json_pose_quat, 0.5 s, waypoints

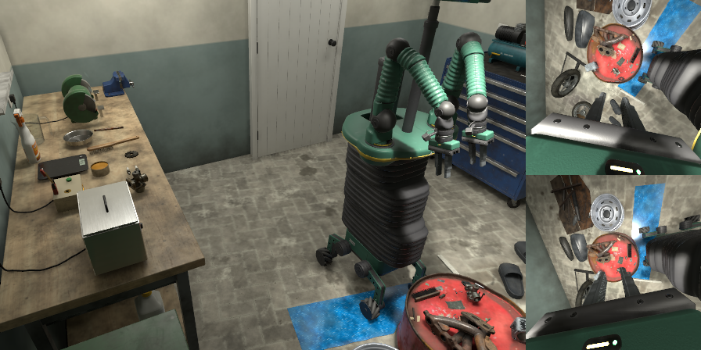R 383 -145 773, 24 5 -97, -97 -2 -24, 30. L 384 60 773, 24 15 -96, -97 -4 -25, 33. Base. Camera 1231 -1393 1621, -75 38 -55, 45 89 0
{"right": {"position": [0.383, -0.145, 0.773], "rotation": [0.102, -0.710, 0.693, -0.071], "gripper": 0.030}, "left": {"position": [0.384, 0.060, 0.773], "rotation": [0.136, -0.721, 0.678, -0.037], "gripper": 0.033}, "base": [0.000, 0.000, 0.000]}

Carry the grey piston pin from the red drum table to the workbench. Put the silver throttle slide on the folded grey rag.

{"right": {"position": [0.404, -0.092, 0.643], "rotation": [0.078, -0.708, 0.700, -0.050]}, "left": {"position": [0.416, 0.114, 0.643], "rotation": [0.098, -0.747, 0.657, -0.029], "gripper": 0.037}}
